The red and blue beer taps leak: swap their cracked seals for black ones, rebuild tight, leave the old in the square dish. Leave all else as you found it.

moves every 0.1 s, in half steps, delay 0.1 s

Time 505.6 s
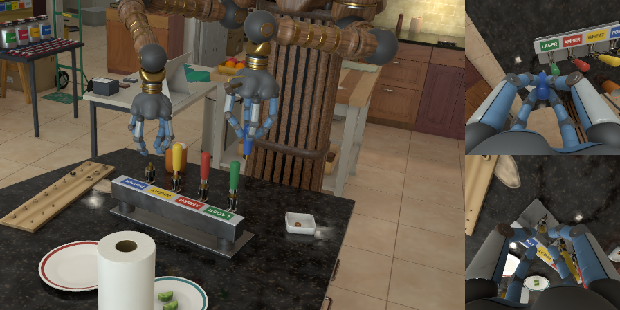C524 R446664629500600500588500453041t500469679i530500679m500530678r469500679e416563727 L520627581499600500401499489022t500521678i520501679m500479678r478500678e608571634

R501524504500516500500 L588494446500488500500e534500500
R501510504 L590494446500486500500e530500501
R501502502 L590494446499486498500e524502503
L590496446499488498500e520504504
L588494446498488501500e520496502
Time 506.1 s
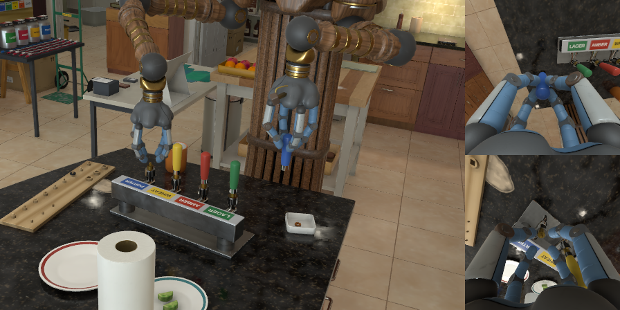C524 R446669629500600500583500444041t500469679i530500679m500530678r469500679e417566725 L544626565500600501403500476022t500521678i520501679m500479678r478500678e622571634

R499500503 L588496448498488501500
L581494453499490498500
L571496458499490498500
L551496469
L536496480497496499500
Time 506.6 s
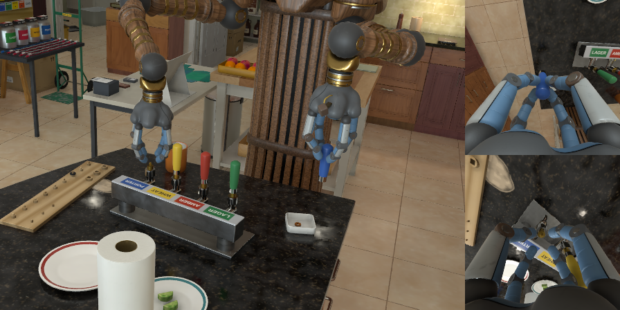C524 R446669629500600500583500445041t500469679i530500679m500530678r469500679e417567725 L566625551499600501406500467022t500521678i520501679m500479678r478500678e628570635

L517496493
hold
hold
L500498506
L499498504500500500500
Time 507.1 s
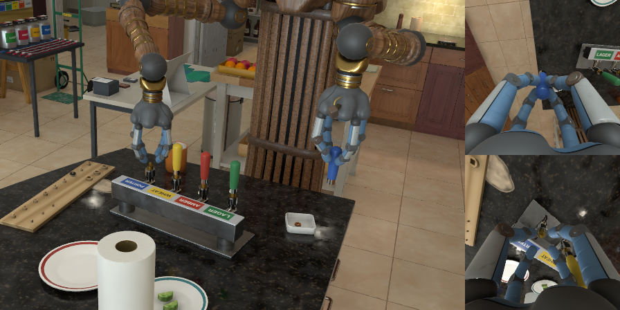C524 R446669629500600500583500445041t500469679i530500679m500530678r469500679e417567725 L570625549500600500406500466022t500521678i520501679m500479678r478500678e629570635

R499498504
R497500505 L499498504
hold
R497498505
hold
